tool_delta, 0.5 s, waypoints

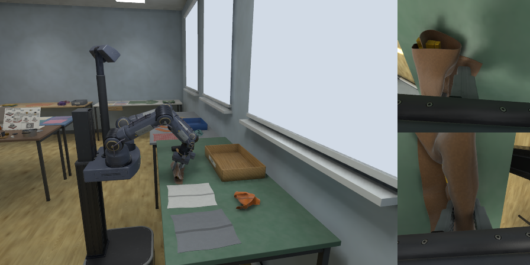R -156 655 1525, -39 92 8, -91 -37 -17, 27. L -119 670 1625, -35 86 -37, 89 43 16, 0. Base. Camera 688, 0 25 97, 100 0 0

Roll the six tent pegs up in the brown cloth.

R499500499468500505497 L500501502500500500501 B500500500
